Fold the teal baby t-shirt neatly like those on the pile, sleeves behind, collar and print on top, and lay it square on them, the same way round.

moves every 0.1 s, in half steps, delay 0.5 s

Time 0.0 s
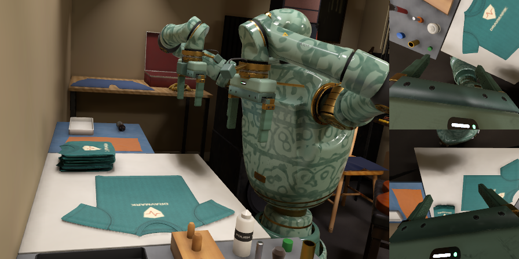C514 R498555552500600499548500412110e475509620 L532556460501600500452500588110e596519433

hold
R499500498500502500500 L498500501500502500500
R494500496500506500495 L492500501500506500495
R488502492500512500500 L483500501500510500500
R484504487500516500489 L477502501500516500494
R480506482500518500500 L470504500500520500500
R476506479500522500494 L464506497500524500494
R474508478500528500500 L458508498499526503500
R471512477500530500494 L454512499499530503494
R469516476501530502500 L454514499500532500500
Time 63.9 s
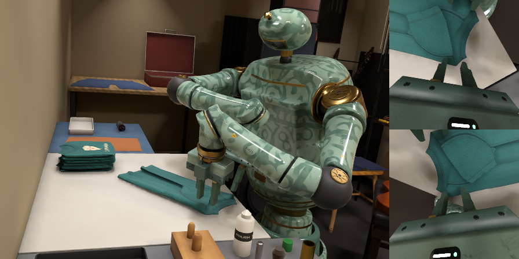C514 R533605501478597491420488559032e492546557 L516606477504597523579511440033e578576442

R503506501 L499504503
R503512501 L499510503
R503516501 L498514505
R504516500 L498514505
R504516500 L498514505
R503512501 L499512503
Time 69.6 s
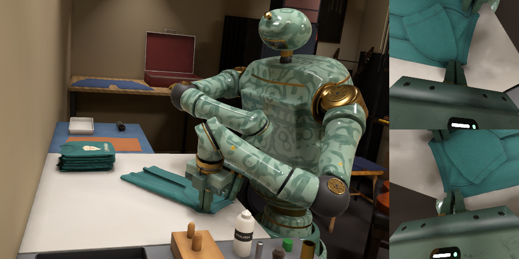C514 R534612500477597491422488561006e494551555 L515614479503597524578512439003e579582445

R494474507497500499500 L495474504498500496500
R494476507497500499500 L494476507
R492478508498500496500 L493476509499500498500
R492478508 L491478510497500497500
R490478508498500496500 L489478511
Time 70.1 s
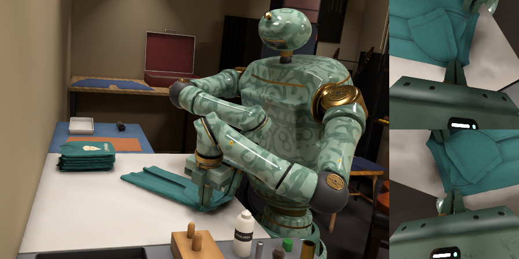C514 R533608501479597490421489561005e492548557 L514609480504597523578511439002e577578444

R487480512 L489478509497500497500
R488482513497500497500 L487480512
R489484511 L489484511499500498500
R492488508499500498500 L492490508499500498500
L495494504
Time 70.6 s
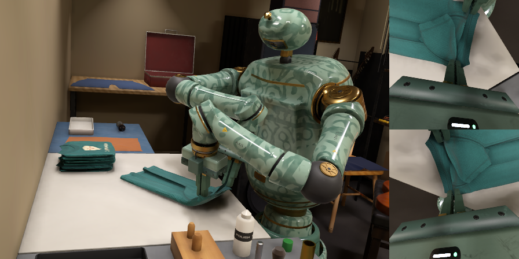C514 R531602503482598488421492561005e489545560 L512603482507598521579508439002e571572443

hold
hold
hold
hold
hold
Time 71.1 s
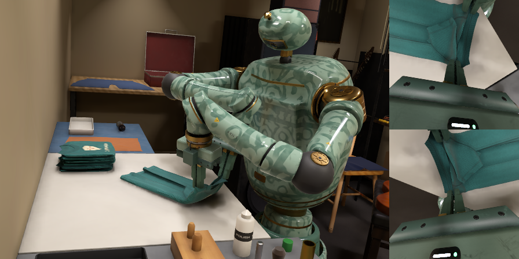C514 R528599505483598487421495561005e486544563 L509600484509598520579505439002e567568444

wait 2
R497496503499500498500 L497498503499500498500
R494492507 L494494507
R487488512497500499500 L487486512497500499500
R485484515497500499500 L485482515497500499500
R480482519497500497500 L481480517497500497500e471470508
R478482520498500496500 L477482518497500497500e468468511
R476484521498500496500 L474484521497500497500
R475488523498500496500 L475486523
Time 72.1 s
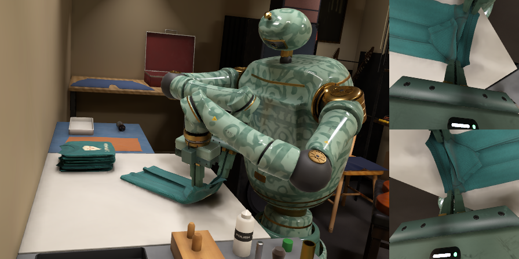C514 R527598505484598486421496561005e484543565 L508599485510598519579504439002e564566445

R475494523497500497500 L474492521497500497500
R475498523497500497500 L474496521
R475498523498500496500 L473498524497500497500
R473498524498500496500 L473498524
R471498525498500496500 L471498525498500496500
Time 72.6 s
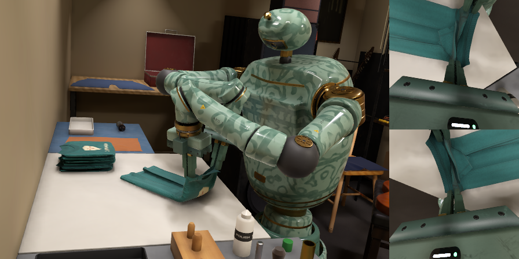C514 R521593510487598484421499561005e479542574 L502595489512598517579501439002e556560448

R471498523498500496500 L471498523
R472498522497500497500 L471498523497500499500
R473500524 L473500524497500499500
R473502524499500498500 L473500524497500499500
R475502523498500496500e490514539 L473502524497500499500
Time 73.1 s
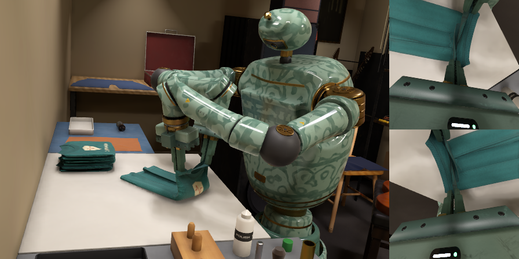C514 R514593516490598482421503561005e474544584 L495594495515598515579497439002e548557456

R474504521e491516541 L474504521497500499500
R473510524499500498500 L474508521
R475512523499500498500 L474510521499500498500
R477514523 L475514523499500498500
R477512518497500499500 L476514521
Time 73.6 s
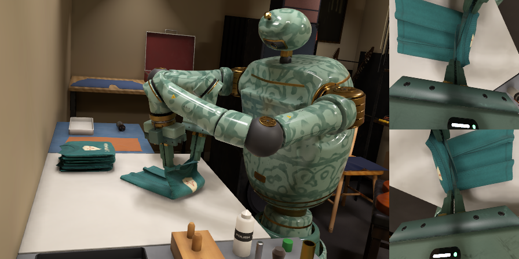C514 R506593522492598480421506561005e471545593 L488594501517598513579494439002e542555462

R481512517 L481512517498500501500
R486510512 L486508512
R490506508 L491506510
R495502504 L496502506500500500500
hold
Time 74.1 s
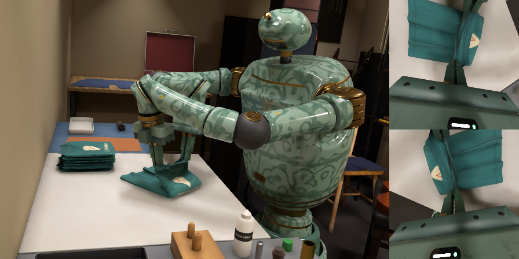C514 R499596528494598479421508561005e469549605 L480597507520597512579492439002e535555474

hold
hold
hold
hold
hold
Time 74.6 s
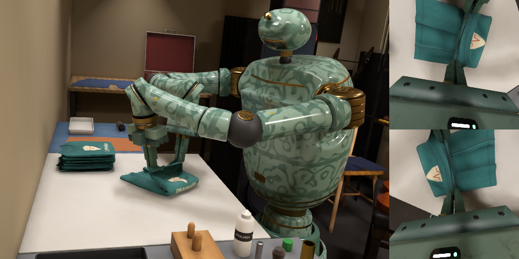C514 R495598530494597478421509561005e469550608 L477599509520597511579491439002e533556478

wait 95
L502500499
R506500498 L505500496 B501499499
R510500494499498498500 L510498492 B502498496
R513500488499496498500 L514498486499498498500e510508483 B503497494
R517498482500496500500 L519500479499496498500 B504495491
R523498477500496500500 L526500474500494500500 B505493489
R526498474500494500500 L531500470500494500500 B506492487
R529500471500494500500 L536498468499494498500 B507491485
R534500467500494500500 L540498462499494498500 B508490483
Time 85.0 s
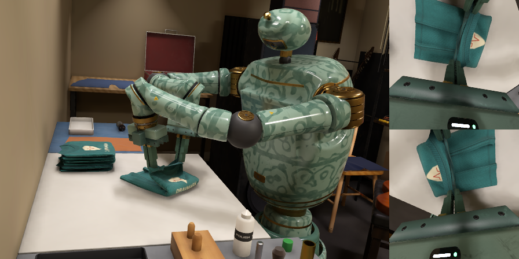C514 R496598530494597478421509561005e468550608 L477599509519598511578491439002e533556477

R537500463498492501500 L543500458500492500500 B509489481
R540498462498490501500 L544500456502492499500 B509488480
R542498459500492500500 L548498454501492497500 B510488479
R543498458500492500500 L550498453499492498500 B510488478
R543500456500490500500 L549500452500492500500 B510487478
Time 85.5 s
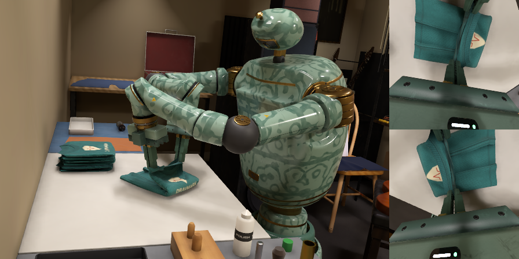C514 R496598530494597478422509561005e466550607 L477599509520598510579491439002e529558470

R543500458500490500500 L551500451500492500500e548508448 B510487478
R543500458498492501500 L550498453499492498500 B510487478
R542500459497492499500 L547498452499492498500 B510487478
R540498462499492498500 L546500455499492498500 B510488479
R539498464500492500500 L543500458500492500500 B509489481
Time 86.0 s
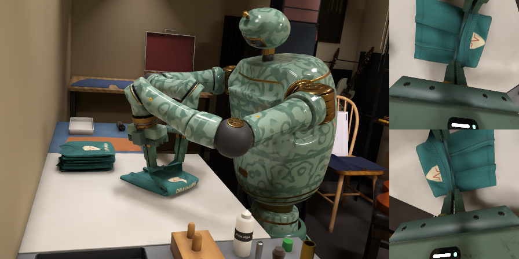C514 R495598530494597478421509561005e464550606 L477599509519598511579491439002e524559463

R535498464500492500500 L540500460500492500500 B508490482
R532498467500494500500 L537498463500494500500 B508491484
R528498473500494500500 L533498469499496498500 B507492486
R523500477 L528500473501496497500 B506493488
R518500482498496501500 L522500480500496500500 B505494490
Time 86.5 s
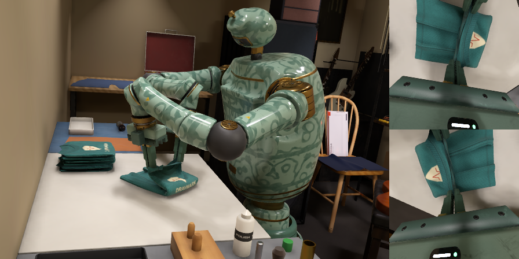C514 R495598531495597478422509561005e463550606 L476599510520597511578491439002e521559460

R516498487 L517498484500496500500 B503495492
R510498492500498500500 L511498489 B502497495
hold
hold
R502500499
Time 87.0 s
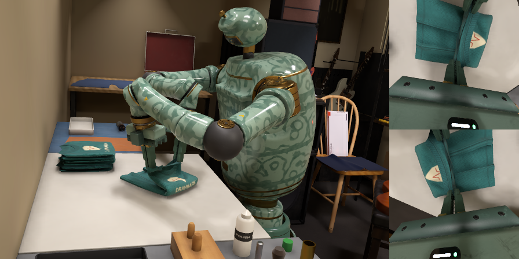C514 R495598531494597478422509562005e463549607 L476599510520597511578491438002e519559458

hold
hold
hold
R497500503499500498500 L497500503499500498500
R494502507496500495500 L492502508496500495500
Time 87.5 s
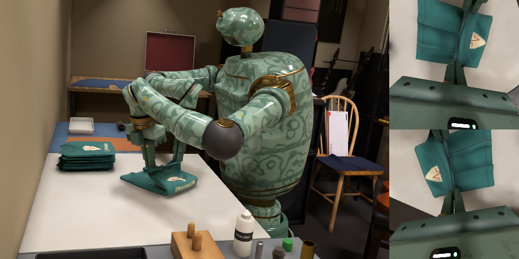C514 R494598531494597478422509562005e463549607 L476599510520597511578491439002e519558458

R489506511492500492500 L487504512492500492500
R485508515491498489500 L485506515491500489500
R483508518490498487500 L482508514489500489500
R485510517490500487500 L482508514489498489500
R486510514490500487500 L482508514491498489500
R486510512490500487500 L485510515490500487500
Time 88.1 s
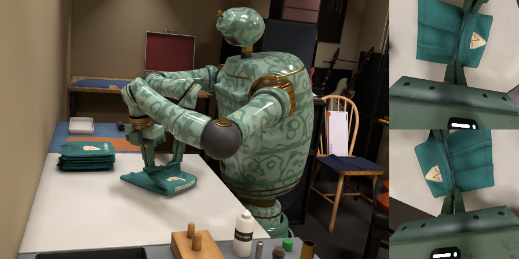C514 R494598531496597476422512561005e462551610 L475600511522597509578488439002e516558460

R486510512490498487500 L484512513488500487500e464480534
R486510514488500487500 L484510513489500489500e466476533
R488512513488500487500 L486508512491500489500e470480532
R487512512490500487500 L487510512490500487500e470486536
R487512510490500487500 L487512510488500487500e470486538
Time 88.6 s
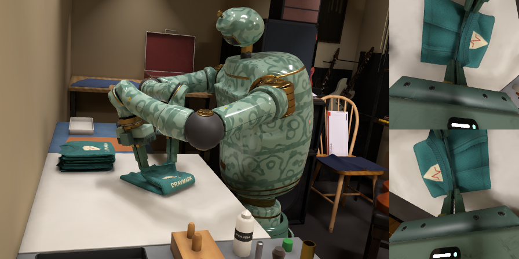C514 R489601535508594468424526559005e460560622 L470602514533594501576474441002e506555468

R489512511490500487500 L489512511489500489500e471486540
R491512510488500487500 L491512510491500489500
R490512508489500489500 L490510508491500489500
R492510508492500490500 L492508506492500492500
R495506504495500493500 L495504504494500496500
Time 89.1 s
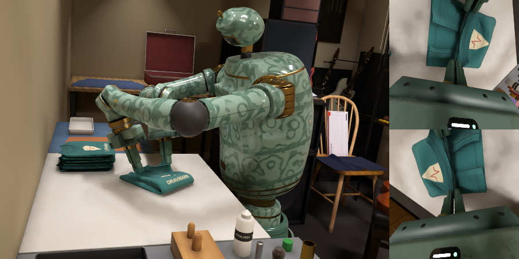C514 R485604538519590460428540556005e460568632 L466605518545589492572459444002e497550478

R499502503498500496500 L499502503497500497500
hold
hold
hold
R502498499
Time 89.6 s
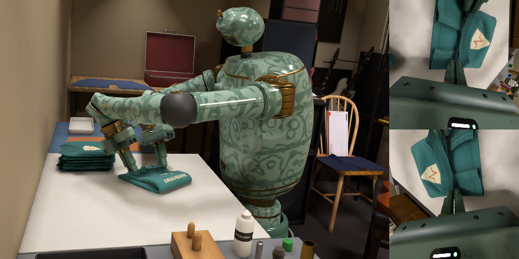C514 R482607541527583452432552552005e463574639 L463608520553584485568448448003e492548486

hold
hold
hold
hold
hold
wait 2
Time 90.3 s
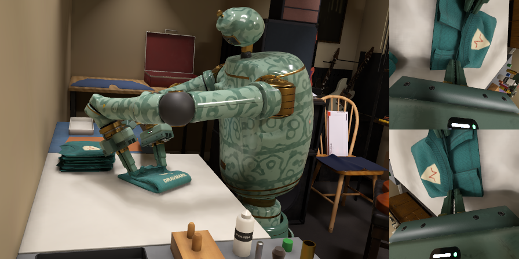C514 R482607541528583452433553552005e463574639 L463609520554583485567447448003e491548487

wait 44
R500494500501500502500 L502492499503500501500
R500486500504500505500 L500486500504500505500
R502476499508500508500 L502476499508500508500
R504470498509500511500 L504470498508500510500
R506466498509500511500 L506466498509500511500
R507466497509500511500 L506466498509500511500
R507466497509500511500 L507464497508500510500
R508466494508500510500 L508464494508500510500
R508464494508500510500 L510466492508500510500
R511464491508500510500 L511466491508500508500
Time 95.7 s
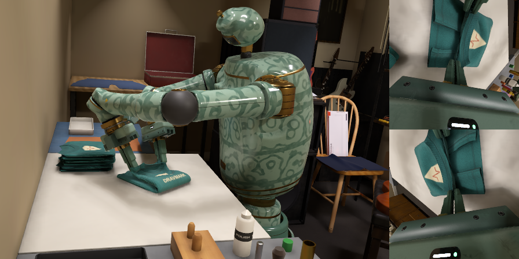C514 R482602540522587456430546554005e460567635 L463604520548587489570454446003e494546481

R515466489508500508500 L515466489508500508500
R518466486508500508500 L519466488506500508500
R520466485506498508500 L520466485506500508500
R520466485506500508500 L522468485505500507500
R516474487504500505500 L518474486504500505500
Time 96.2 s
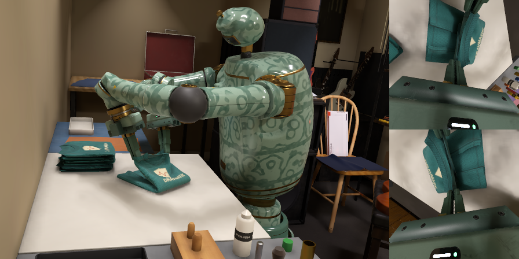C514 R484593539514592463426534558005e458556627 L465595518539592496574466443003e500542474

R513482490502500504500 L513480490503500503500
R507490495501500502500
L502496499
hold
hold
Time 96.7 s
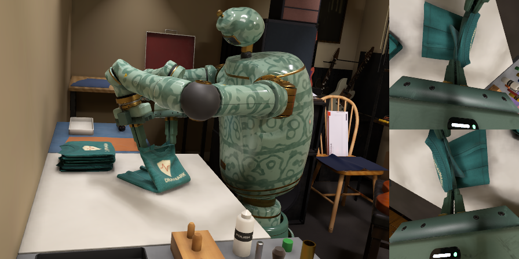C514 R489585536507595469424525559005e459547618 L470586515532595501577474441002e507538466

R503498501 L503498501
hold
hold
hold
hold
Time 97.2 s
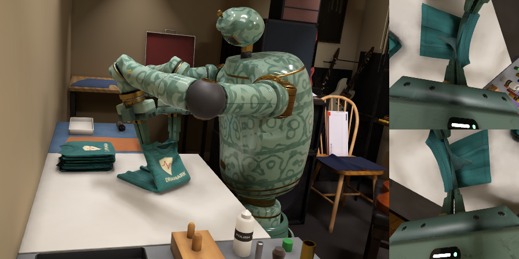C514 R490583534506595469423524559005e459546617 L471584514532595502577476441002e508537465

hold
hold
hold
hold
hold
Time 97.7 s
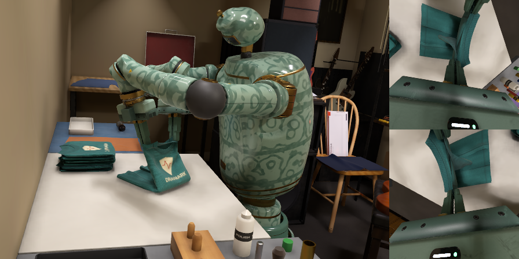C514 R490583535506595469423524559005e459546617 L471584514532595502577476441002e508537465

hold
hold
hold
hold
hold
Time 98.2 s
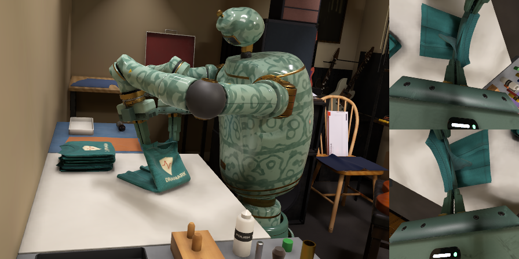C514 R490583535506595469423524559005e459546617 L471584514532595502577476441002e508537465

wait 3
R503500503500502500500 L500500504500502500500
R504502505500506500500 L499500509500506500500
R506504508500508500500 L500500515500510500500
R507506512500510500500 L499502520498512501500
R506510515497512499500 L498506522497512499500
R505512513497512499500 L497508523499512498500
R503514514499510498500 L495508524499512498500
R503514514499510498500 L494508522497512499500
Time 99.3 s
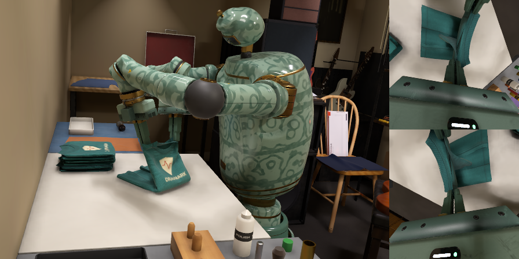C514 R491583535505595469426525562005e459546617 L471584515532595501574475438002e506537466

R502516514497512499500 L494510522497512499500
R502518514497512499500 L494514522497510499500
R498522516497512497500 L492520523497510497500
R498524516497510497500 L492522523497510497500
R497522514497508497500 L492520518497508499500
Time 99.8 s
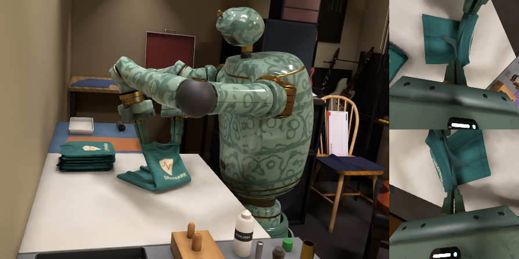C514 R492587539503594467433527569005e458550621 L469587521533594495566473430002e501538472

R500518511499506498500 L495516513498506501500
R500510504
hold
L500498500500500500500
hold
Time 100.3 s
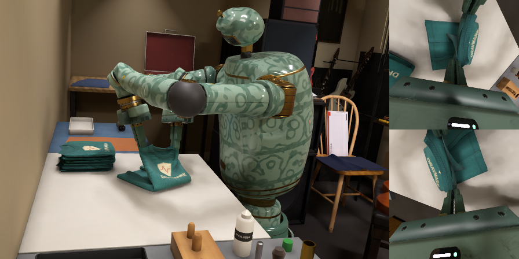C514 R491592543502593464440531574005e458556626 L467592527535593490559470425002e496541478

hold
hold
hold
hold
hold
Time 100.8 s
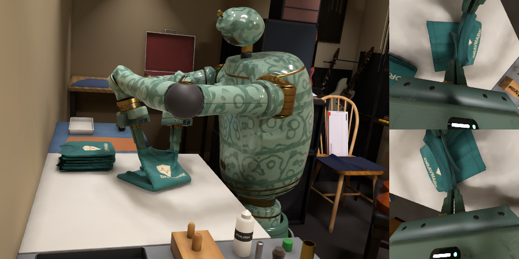C514 R491594543502593464441530575005e458556627 L466593528534593489558470425002e495541479

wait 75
R496498502499498498500 L499500498499496498500
R491498499497494499500 L495502493499492498500
R487500499497490497500 L492504490497490499500
R484502498497488497500 L493504488497488497500
R481502497497486497500 L492506486497486497500
R481500497497486497500 L490506487497486497500
R481502497497486497500 L490508487497486497500
R481504497497486497500 L493508488497486499500
R481506497497486497500 L492510486497484499500
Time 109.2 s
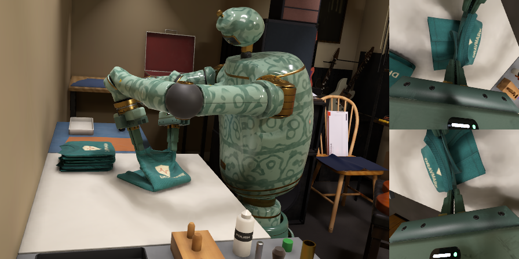C514 R488594543506592462437533570005e458558630 L465594526537592490563467429002e495541479

R483506496497486497500 L492508486497484497500
R486504497497488499500 L495508489498488496500
R490504497499492498500 L497506493499492498500
R495502498
R500500500500498500500 L499500498
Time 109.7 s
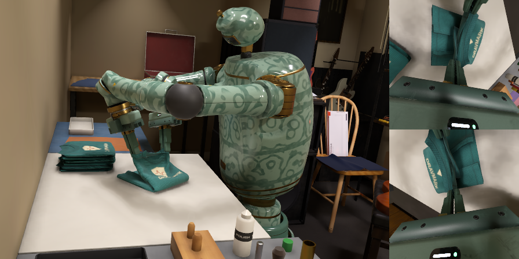C514 R483595542513591461429536561005e458559633 L463596522540591493571464440002e496542479

hold
hold
hold
hold
R501504502499500498500 L501504502
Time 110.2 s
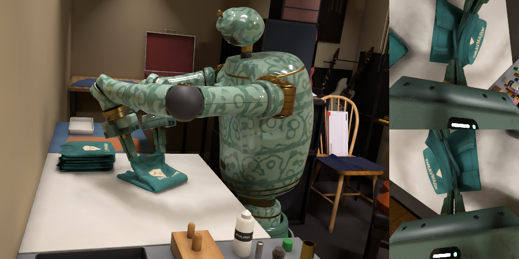C514 R480596541517591461426538556005e458559633 L461598520542590495574462445002e496543479

R499508503 L499508503497500499500
R498514505497502497500 L496514506497502497500
R499518507496502495500 L496516506497502497500
R499520507e505528513 L496518506497502497500
R498518505498500496500 L495518504497502497500
R497518503498502496500 L497520503497502497500
R497518503497500497500 L497518503497500497500
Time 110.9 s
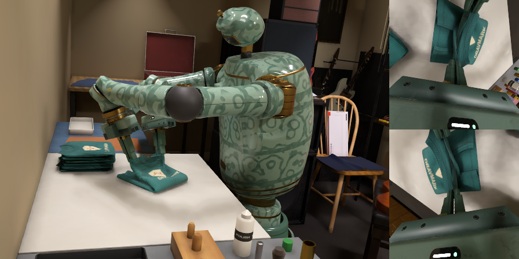C514 R480598542518590460427539555005e458561634 L461599520543590494574461445002e495543480

R498520505497500497500 L498518505497500497500
R497520503497500497500 L497518503
R499516503498500496500 L497516503497500499500
R501512502 L498512501
R501506502 L501506502499500498500
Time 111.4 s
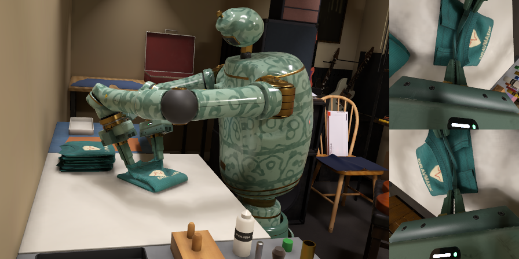C514 R479603543520589458428543555005e459566637 L460604522546588491572457445002e493546484

R500502500
L500500500
hold
hold
hold
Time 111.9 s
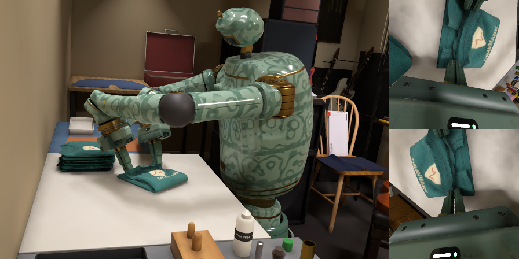C514 R478607544523587457429545555005e460570639 L459609522547587489571455446002e491549487

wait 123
R503500501500500500511 L502498499500500500514
hold
R500498500 L500496500501500502500
R500496500
R500496500499500503500 L500496500501500502500
R501496502 L501496502503500501500
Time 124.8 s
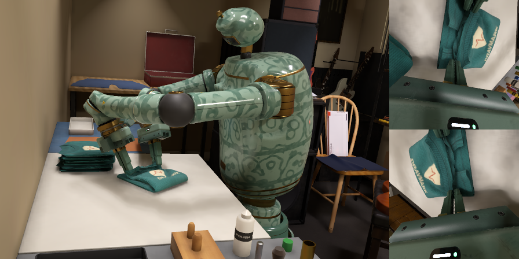C514 R478607544523587457429545555010e461570639 L459609522548587489571455446007e491549487

R499494503502500504500 L497494503503500503500
R495494504504500505500 L495494504504500505500
R492492508506500508500 L492492506505500507500
R490490508508500508500 L490490508506500508500
R489490509508500508500 L489488511506500510500
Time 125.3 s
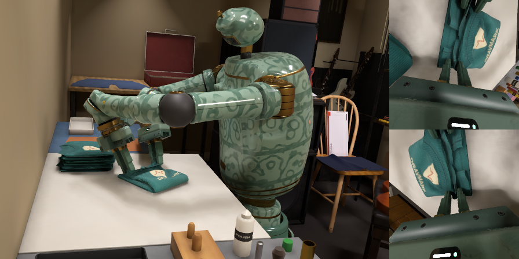C514 R478607544522587457429545554016e460570639 L459608522547588490571456445016e491549486

R489490509508500510500 L490490508508500510500
R489488511509500511500 L490488508508500510500
R491486510509500511500 L491486510509500511500
R490484508508500510500 L491484510509500511500
R492484508508500510500 L492486508508500510500
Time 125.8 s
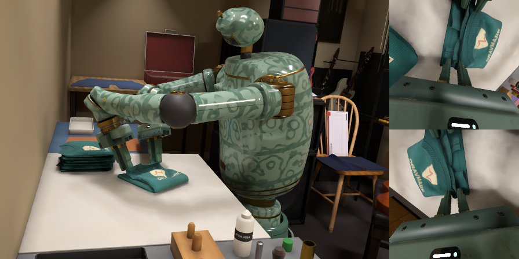C514 R476605545517590460427538556016e459565638 L457606524542591494573462444016e492549485

R494484507506500510500 L493484505506500508500
R496482506506500510500 L496482506508500508500
R495482504508500508500 L496482506508500508500
R494480502508500508500 L497482503506500508500
R497480503505500507500 L499482503506500508500
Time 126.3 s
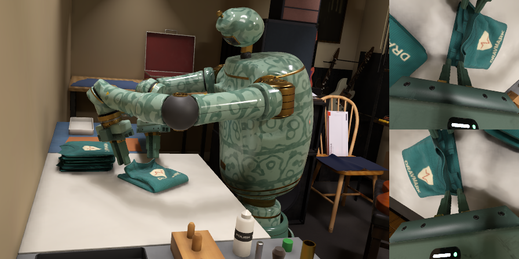C514 R473602547509594467424528558016e457559637 L454603526534594500576473441016e494549483

R499480503505500507500 L499480503505500507500
hold
R500496500 L500494500
hold
hold
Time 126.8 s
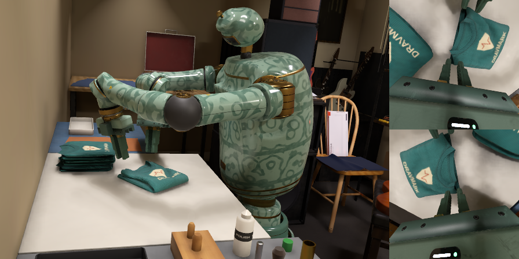C514 R472598549501596473422518560016e456552634 L452599527526596506578482440016e495549480

R506498498501500502532 L505500496501500502532
R510498492503500503500 L510500492502500504500
R514500488505500502500 L515502485500500506500
R517502484508500503500 L518502482501500508500
R519504483508500503500 L520504481501500508500
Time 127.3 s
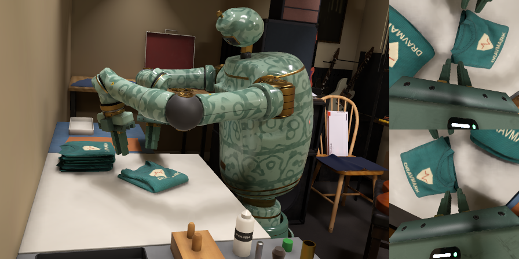C514 R471596549498597475421514560016e456549633 L452597527524597508578486440016e496548479

R517506484508500503500 L520504481501500508500
R514506488506500504500 L517506484502500506500
R515508489506500504500 L514508488502502504500
R513510490 L513510490502500504500
R510514494503500501500 L513514490502500504500
